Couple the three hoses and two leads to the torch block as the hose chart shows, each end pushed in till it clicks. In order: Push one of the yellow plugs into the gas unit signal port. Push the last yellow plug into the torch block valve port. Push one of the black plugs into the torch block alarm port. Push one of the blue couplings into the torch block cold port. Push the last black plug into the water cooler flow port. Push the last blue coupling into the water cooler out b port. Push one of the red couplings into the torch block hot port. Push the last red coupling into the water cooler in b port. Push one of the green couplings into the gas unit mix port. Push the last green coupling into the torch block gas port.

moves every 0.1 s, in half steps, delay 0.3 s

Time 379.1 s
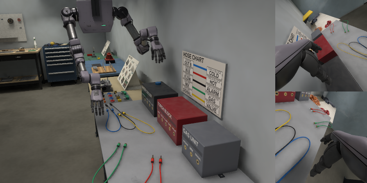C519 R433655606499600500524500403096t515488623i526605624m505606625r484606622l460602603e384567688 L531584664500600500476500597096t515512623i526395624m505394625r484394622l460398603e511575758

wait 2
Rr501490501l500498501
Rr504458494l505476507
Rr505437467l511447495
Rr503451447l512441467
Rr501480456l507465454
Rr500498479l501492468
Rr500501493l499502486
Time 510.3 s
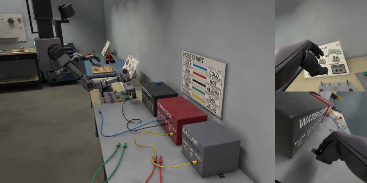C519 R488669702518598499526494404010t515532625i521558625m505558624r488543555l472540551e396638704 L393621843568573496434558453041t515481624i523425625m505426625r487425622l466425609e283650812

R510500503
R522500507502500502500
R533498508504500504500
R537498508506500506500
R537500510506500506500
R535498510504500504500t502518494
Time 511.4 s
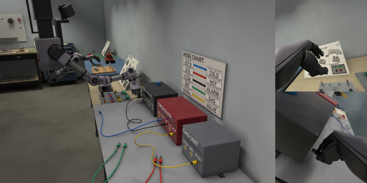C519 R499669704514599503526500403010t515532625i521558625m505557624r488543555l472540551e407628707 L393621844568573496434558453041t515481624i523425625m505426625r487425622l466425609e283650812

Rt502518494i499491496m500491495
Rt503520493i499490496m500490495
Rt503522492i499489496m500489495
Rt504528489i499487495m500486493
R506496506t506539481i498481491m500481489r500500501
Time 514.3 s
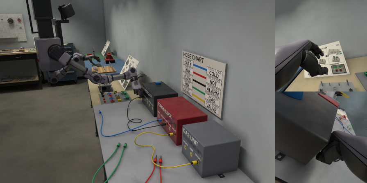C519 R503669705514599504527500404013t516531625i522560626m505559625r488543555l472540551e409625708 L393621843568573495434558453041t515481624i523425625m505426625r487425622l466425609e283650812

Rt499495500m500507501r500499505l501498505
Rt499498500m500504501r500499505l500498506
Rm500501500r500499506l500499505
Rr500499505l500500504
Rr500499504
hold
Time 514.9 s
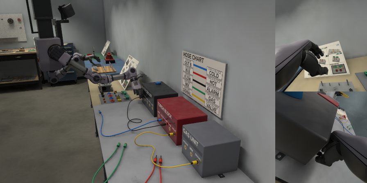C519 R502669705514599504527500404025t515526625i522566626m505566625r488541560l473538555e409625708 L393621843568573495434558453041t515481624i523425625m505426625r487425622l466425609e283650812

hold
R498492500
R494484498t500501500i500499500m500499501
R488472497500500498500
R478466493502500496500m500499500
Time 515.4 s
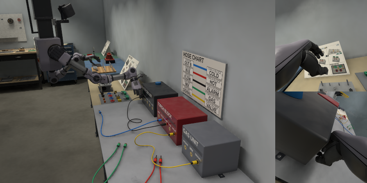C519 R502669705514599504527500404024t515527625i522566626m505566625r489540566l473538559e409625708 L393621843568573495434558453041t515481624i523425625m505426625r487425622l466425609e283650812

R459464491503500490500
R443466486505500484500
R433470482505500482500
R433472482505500482500
R447478485503500486500
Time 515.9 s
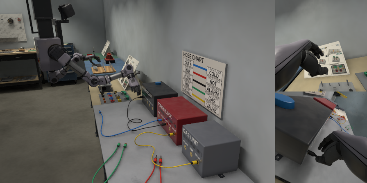C519 R496661704520598505527500404022t515528625i522565626m505565625r489540566l473538559e404631706 L393621844568573495434558453041t515481624i523425625m505426625r487425622l466425609e283649812

R463484490503500490500
R482492495502500494500
hold
hold
hold
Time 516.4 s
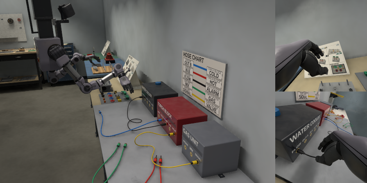C519 R483654701533594509527500404022t515528625i522565626m505565625r489540566l473538559e390643700 L393621843568573495434558453041t515481624i523425625m505426625r487425622l466425609e283649812

B496502495
B486507482
B473514463
B461520447
B456523440
B455523440
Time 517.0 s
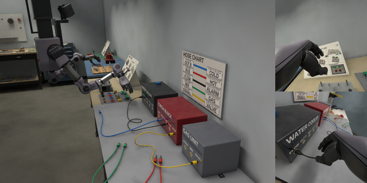C519 R481654697534594508525499403022t515528625i522565626m505565625r489540566l473538559e386644698 L394621842568573494433558454041t515481624i523425625m505426625r487425622l466425609e282650813

B463519450
B474513465
B489506485
hold
hold
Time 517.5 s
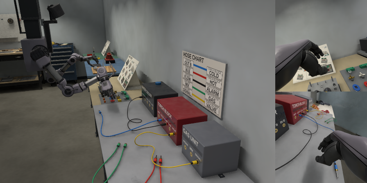C519 R446655666534594502505500400022t515528625i522565626m505565625r489540566l473538559e355644686 L389621825565574481425558468041t515481624i523425625m505426625r487425622l466425609e276650818

hold
hold
hold
hold
R500500498500494500500
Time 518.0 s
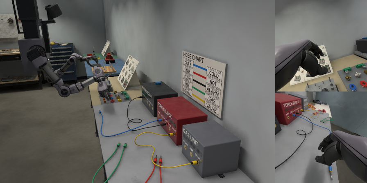C519 R442654663535594500503500400022t515528625i522565626m505565625r489540566l473538559e350644685 L389621823565573479424558470041t515481624i523425625m505426625r487425622l466425609e275650820

R498500498498488500500
R494502496498478500500
R494502494496468502500
R491502493496462502500
R491500491496460502500
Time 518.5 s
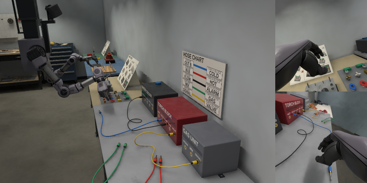C519 R442654663534594501507499400022t515528625i522565626m505565625r489540566l473538559e349644684 L389621823565573479424558470041t515481624i523425625m505426625r487425622l466425609e275650820

R491502493496460502500
R493502492496460502500
R493502492496460502500
R493502492498460500500
R491502493498460500500
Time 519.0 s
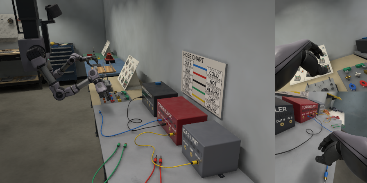C519 R439655661530595510542496409022t515528625i522565626m505565625r489540566l473538559e341648674 L389621823565573479424558470041t515481624i523425625m505426625r487425622l466425609e275649820

R491502493496460502500
R493502492496460502500
R494502494496460502500
R491502493496460502500
R491502493498460502500
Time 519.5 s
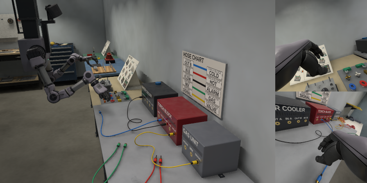C519 R437656660524596516569494428022t515528625i522565626m505565625r489540566l473538559e336649662 L389621823565573479424558470041t515481624i523425625m505426625r487425622l466425609e275649820

R493502492498460502500
R493502492498460502500
R494500494498460500500
R494502494496460502500
R494502494496460502500
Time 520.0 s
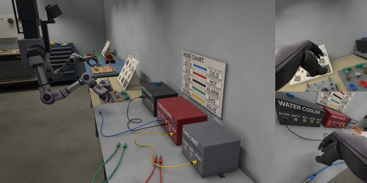C519 R435656658516597520590494457022t515528625i522565626m505565625r489540566l473538559e331644645 L389621823565573479424558470041t515481624i523425625m505426625r487425622l466425609e275649820

R493502492496460502500
R493502492498460502500
R493502492498460502500
R494502494498462502500
R492502495496462500500
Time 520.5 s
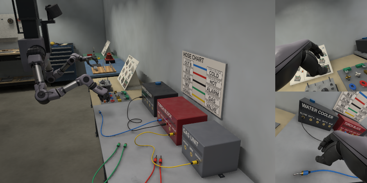C519 R433657657507598520600495493022t515528625i522565626m505565625r489540566l473538559e329635629 L389621823565573479424558470041t515481624i523425625m505426625r487425622l466425609e275649820

R489510491496468500500
R487520487498476502500
R481532483500484502500
R479536481
R481534485
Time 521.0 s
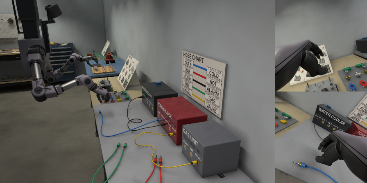C519 R430659655498598517596497528022t515528625i522565626m505565625r489540566l473538559e330625618 L389621823565573479424558470041t515481624i523425625m505426625r487425622l466425609e275649820

R487522491
R494512496
hold
hold
hold
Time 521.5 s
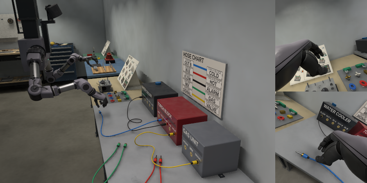C519 R426666652497598517594497533022t515528625i522565626m505565625r489540566l473538559e326623615 L389621823565573479424558470041t515481624i523425625m505426625r487425622l466425609e275649820

hold
R497510510t500502500i500499500m500499500
R491524521500498500500
R486536531m500499500
R482542535500498500500
R484542533498498500500
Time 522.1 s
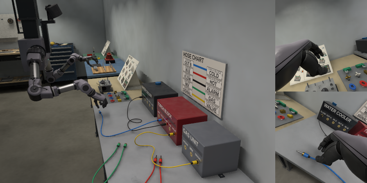C519 R425668653497598518594497533021t515529625i522565626m505565625r489540566l473538559e325624615 L389621823565573479424558470041t515481624i523425625m505426625r487425622l466425609e275650820

R490538525
R495534514
R496530506
R498524504
R498520502
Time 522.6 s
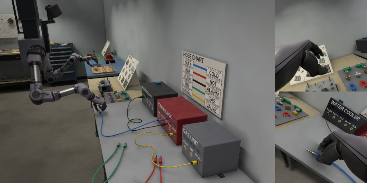C519 R422679660496599517594498535020t515530625i522565626m505564625r489540566l473538559e321636627 L389621823565573479424558470041t515481624i523425625m505426625r487425622l466425609e275650820

hold
hold
R498506500
Rt499504500i500495500m500498501
Rt499505500i499494500m500496501
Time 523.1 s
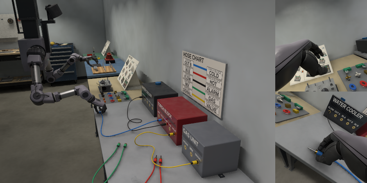C519 R422682661497599517594497535019t516530625i522565626m505563625r489540566l473538559e321638629 L389621823565573479424558470041t515481624i523425625m505426625r487425622l466425609e275649820

R498502500t500506500i499493500
R496494498t500501499i500497499m500495500
R496480498t501507498i500496498m500498499
R498458500t502516495i499493497m500495497r500500498l500500498
R502438500t503524491i499489496m500492495r500500497
R500426500t502518494i499491497m500494497r500500497l500500497
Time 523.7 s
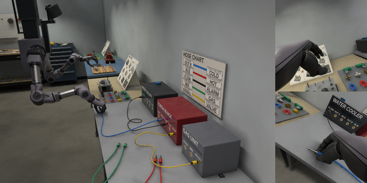C519 R422680661496599517594498535013t515532625i521559625m505559626r489540566l473538559e321637628 L389621823565573479424558470041t515481624i523425625m505426625r487425622l466425609e275650820

R500426500r500500497
R500438500i499490497m500493497r500500497l500500498
R500458500t502516495i499491497r500500497l500500498
R500480500r500501497l500500498
Rr500501497l500501498
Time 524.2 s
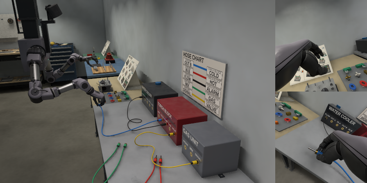C519 R422665661497599516594497534011t514534624i522559625m505560625r489540561l473538556e323629620 L389621823565573479424558470041t515481624i523425625m505426625r487425622l466425609e275649820

hold
Rr500501498l500501498
hold
B501499501
Rr500501500l500501499 B504493506
B511482516
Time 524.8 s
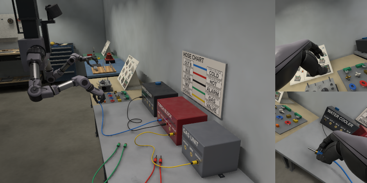C519 R422661661496599517594498535011t514534624i521559626m505560625r488542556l473539552e324625616 L389621823565573479424558470041t515481624i523425625m505426625r487425622l466425609e275650820

B519469527
B526458536
B531451542
B533448546
B533449546
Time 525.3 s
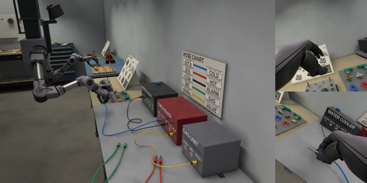C519 R435661662495599516591498541011t514534624i521559626m505560625r488543556l472540551e342625610 L392621821566573484427558465041t515481624i523425625m505426625r487425622l466425609e278649810

B529454541
B524462534
B517473524
B509486513
hold
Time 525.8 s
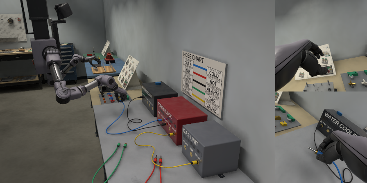C519 R465660665493599515584498553011t514534624i521559626m505560625r488543556l472540551e375625602 L399621817568573493432558455041t515481624i523425625m505426625r487425622l466425609e286649791

hold
hold
hold
hold
hold
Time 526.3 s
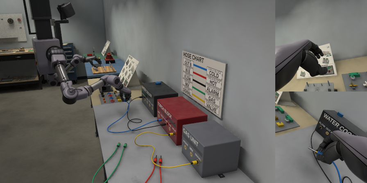C519 R470661667492598515583498556011t514534624i521559626m505560625r488543556l472540551e387625600 L400621816568573496434558453041t515481624i523425625m505426625r487425622l466425609e290650785

hold
R502500498500506500500
R506500496500512500500
R508500495500522502500
R512502493500530502500
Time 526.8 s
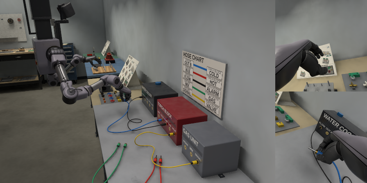C519 R471661666493599516583498555011t514534624i521559626m505560625r488543556l472540551e387625600 L400621816568573496434558453041t515481624i523425625m505426625r487425622l466425609e290650785

R514502493500536502500
R515502491500538502500t503518494
R515500491500538502500t503520493i499489496m500492496
R515500491498538502500t503522492i499488496m500490496
R515502491498538502500t503523491m500490495
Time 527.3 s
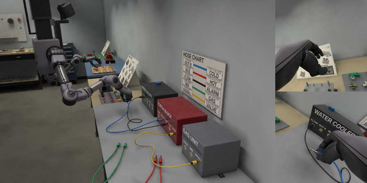C519 R474661665495598518595499531010t514534624i521559626m505560625r488543556l472540551e385631605 L400621816568573496434558453041t515481624i523425625m505426625r487425622l466425609e290650785

R515502491500538502500
R513502491500536502500
R513502491498538502500
R515502491498538502500
R516500493498538502500
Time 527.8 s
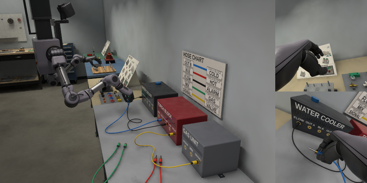C519 R478661662499598519600501500010t515534624i521559626m505560625r488543556l472540551e385637613 L400621816568573496434558453041t515481624i523425625m505426625r487425622l466425609e290650785

R515500491498538502500
R515502491498538502500
R515502491500538502500
R515502491500538502500
R515502491498538502500
